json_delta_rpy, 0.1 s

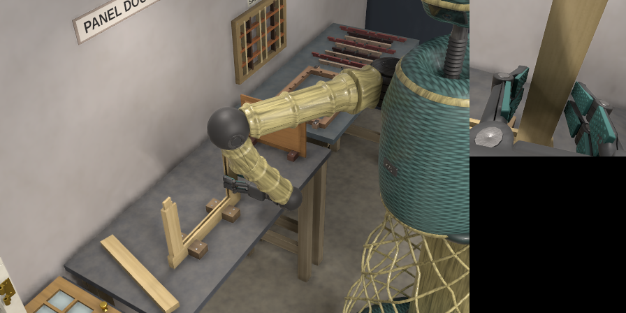R 499 -481 135, 58 -82 1, -82 -58 0, 64. Base. Camera 965 976 1397, -25 -75 -61, -93 36 -7

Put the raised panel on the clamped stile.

{"arm": {"position": {"x": -5.5, "y": 7.9, "z": -0.1}, "rotation": {"roll": 0.5, "pitch": 0.2, "yaw": -0.5}}}
